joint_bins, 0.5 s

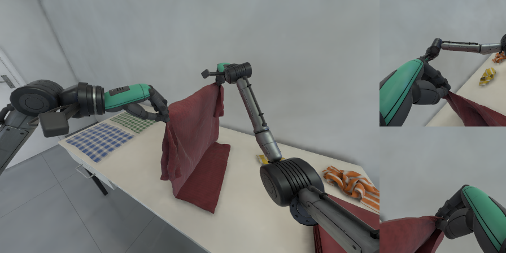R joints 62 4 -16 75 -1 -56 17, 750 -140 1241, 65 0 -76, 76 1 65, 0, tips 14 34 123, 21 47 125, 3 47 125, -12 47 122, -28 49 109. L joints 37 51 -13 133 86 -57 -3, 405 71 1235, 30 -52 -80, -40 69 -60, 0, tips 14 -47 123, 23 -51 125, 4 -51 126, -12 -47 122, -27 -49 109. Torso joints 332. Base. Head 0 32. Camera 109 0 1408, 83 0 -56, 0 -100 0

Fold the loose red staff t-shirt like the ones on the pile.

126 123 136 142 123 122 121 0 128 128 128 128 128 128 128 128 128 128 128 128 128 128 128 128 132 133 135 129 130 131 0 128 128 128 128 128 128 128 128 128 128 128 128 128 128 128 92 128 128 128 128 128
